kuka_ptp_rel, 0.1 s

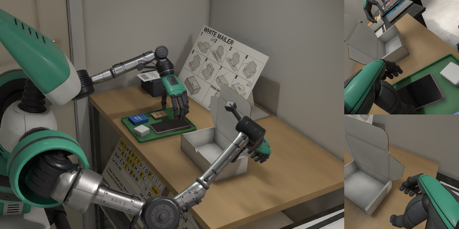R joints 74 29 -24 74 64 -87 16, 672 -190 957, -16 43 -89, 97 24 -6, 60, tips 15 9 124, 21 85 125, 4 85 125, -13 85 122, -28 87 109. L joints 81 37 -40 55 92 -96 -69, 632 260 892, -2 -3 -100, -13 99 -2, 81, tips 15 1 124, 21 -94 125, 4 -95 125, -12 -95 122, -28 -96 107. Torso joints 167. Base. Camera -95 -1323 1834, 37 80 -48, 91 -41 2

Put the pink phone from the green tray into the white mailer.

R: PTP_REL {A1 -0.13, A2 0.03, A3 0.02, A4 0.21, A5 -0.25, A6 0.16, A7 0.66}
R: GRIP(60.6)
L: PTP_REL {A1 0.11, A2 -0.04, A3 0.03, A4 -0.29, A5 0.00, A6 -0.25, A7 -0.52}
L: GRIP(80.7)
